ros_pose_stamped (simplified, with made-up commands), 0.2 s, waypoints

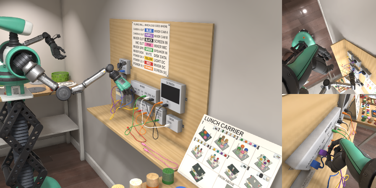R 625 -441 214, 50 19 -85, 12 -98 -15, 0, tips 18 37 106, 22 54 107, 6 45 63, -10 43 56, -22 42 51. L 404 252 409, 35 -91 -21, -10 -26 96, 20, tips 15 -29 124, 21 -64 125, 4 -65 125, -12 -65 122, -28 -67 109. Base. Camera -286 -2025 737, 51 82 -28, 85 -53 1
right_pose: {position: {x: 0.6246, y: -0.4411, z: 0.2136}, orientation: {x: -0.960, y: -0.037, z: -0.263, w: 0.090}}
right_gripper: {position: 0.0000}
right_thumb: {thumb_x: 0.0176, thumb_y: 0.0375, thumb_z: 0.1058}
right_index: {index_x: 0.0215, index_y: 0.0540, index_z: 0.1070}
right_middle: {middle_x: 0.0065, middle_y: 0.0448, middle_z: 0.0627}
right_ring: {ring_x: -0.0100, ring_y: 0.0430, ring_z: 0.0558}
right_little: {little_x: -0.0218, little_y: 0.0419, little_z: 0.0508}
left_pose: {position: {x: 0.4038, y: 0.2515, z: 0.4090}, orientation: {x: 0.773, y: 0.072, z: 0.173, w: 0.606}}
left_gripper: {position: 0.0200}
left_thumb: {thumb_x: 0.0145, thumb_y: -0.0292, thumb_z: 0.1240}
left_index: {index_x: 0.0210, index_y: -0.0639, index_z: 0.1249}
left_middle: {middle_x: 0.0041, middle_y: -0.0646, middle_z: 0.1251}
left_ring: {ring_x: -0.0125, ring_y: -0.0646, ring_z: 0.1217}
left_little: {little_x: -0.0277, little_y: -0.0674, little_z: 0.1092}
base: {forward: 0.0000, left: 0.0000, turn_left: 0.000}

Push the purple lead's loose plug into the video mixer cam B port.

right_pose: {position: {x: 0.6301, y: -0.4345, z: 0.2123}, orientation: {x: -0.960, y: -0.038, z: -0.262, w: 0.091}}
right_thumb: {thumb_x: 0.0181, thumb_y: 0.0461, thumb_z: 0.1001}
right_index: {index_x: 0.0207, index_y: 0.0437, index_z: 0.1013}
right_middle: {middle_x: 0.0065, middle_y: 0.0448, middle_z: 0.0626}
right_ring: {ring_x: -0.0101, ring_y: 0.0433, ring_z: 0.0556}
right_little: {little_x: -0.0212, little_y: 0.0413, little_z: 0.0509}
left_pose: {position: {x: 0.4062, y: 0.2532, z: 0.4078}, orientation: {x: 0.773, y: 0.073, z: 0.172, w: 0.606}}
left_gripper: {position: 0.0203}
left_thumb: {thumb_x: 0.0146, thumb_y: -0.0290, thumb_z: 0.1240}
left_index: {index_x: 0.0210, index_y: -0.0640, index_z: 0.1249}
left_little: {little_x: -0.0276, little_y: -0.0672, little_z: 0.1092}
